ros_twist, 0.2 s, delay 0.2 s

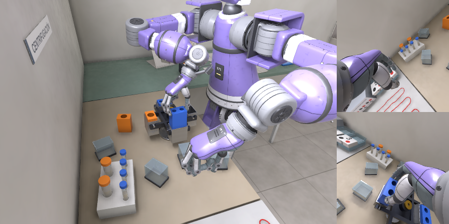R 315 58 194, 1 16 -99, 97 -24 -3, 57, tips 15 10 124, 23 82 125, 6 82 125, -10 42 56. L 467 370 252, 0 0 -100, -86 50 0, 33, tips 15 -22 124, 24 -70 125, 6 -71 125, -10 -41 66. Base. Camera 733 610 657, -46 -68 -56, -83 56 0

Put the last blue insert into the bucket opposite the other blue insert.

right_twist: {linear: {x: 0.001, y: 0.001, z: -0.104}, angular: {x: 0.00, y: 0.00, z: 0.00}}
right_gripper: {position: 0.042}
right_thumb: {thumb_x: 0.000, thumb_y: 0.000, thumb_z: 0.000}
right_index: {index_x: 0.000, index_y: 0.000, index_z: 0.000}
right_middle: {middle_x: 0.000, middle_y: 0.000, middle_z: 0.000}
right_ring: {ring_x: 0.000, ring_y: 0.000, ring_z: 0.000}
left_twist: {linear: {x: 0.000, y: 0.000, z: 0.000}, angular: {x: 0.00, y: 0.00, z: 0.00}}
left_gripper: {position: 0.033}
left_thumb: {thumb_x: 0.000, thumb_y: 0.000, thumb_z: 0.000}
left_index: {index_x: 0.000, index_y: 0.000, index_z: 0.000}
left_middle: {middle_x: 0.000, middle_y: 0.000, middle_z: 0.000}
left_ring: {ring_x: 0.000, ring_y: 0.000, ring_z: 0.000}
cmd_vel: {linear: {x: 0.000, y: 0.000}, angular: {z: 0.00}}
